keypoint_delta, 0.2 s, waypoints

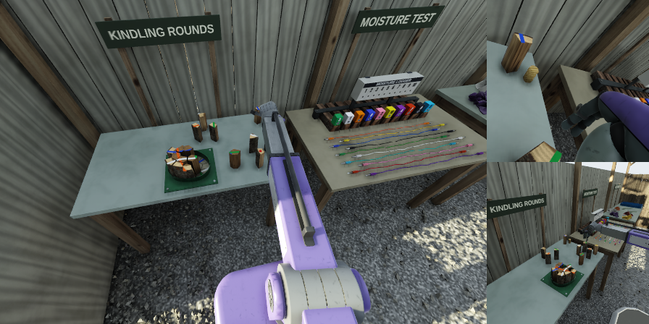R 158 711 824, 0 100 0, 54 0 84, 55, tips 15 13 122, 24 82 123, 6 83 123, -9 31 78, -18 33 70. Base. Head -12 50. Camera 874, 0 77 64, 100 0 0

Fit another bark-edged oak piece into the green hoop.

R500512499504500503497500497t500500500i500500500m500498500r500500499l500500501 B500500500
